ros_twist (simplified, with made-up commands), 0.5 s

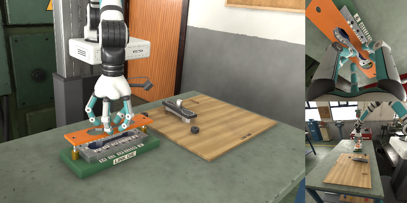R 549 -270 98, 0 0 -100, 0 -100 0, 50, tips 0 -13 137, 32 -7 146, 32 29 145, -33 29 145, -32 -7 146. Base. Camera 1150 -684 457, -68 64 -36, 67 74 6

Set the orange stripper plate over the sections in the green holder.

twist: {linear: {x: -0.002, y: 0.003, z: -0.020}, angular: {x: 0.04, y: -0.03, z: 0.00}}
gripper: {position: 0.036}
thumb: {thumb_x: 0.000, thumb_y: -0.005, thumb_z: 0.003}
index: {index_x: 0.006, index_y: -0.001, index_z: 0.004}
middle: {middle_x: 0.005, middle_y: 0.008, middle_z: 0.004}
ring: {ring_x: -0.004, ring_y: 0.006, ring_z: 0.003}
little: {little_x: -0.006, little_y: -0.002, little_z: 0.006}
cmd_vel: {linear: {x: 0.000, y: 0.000}, angular: {z: 0.000}}
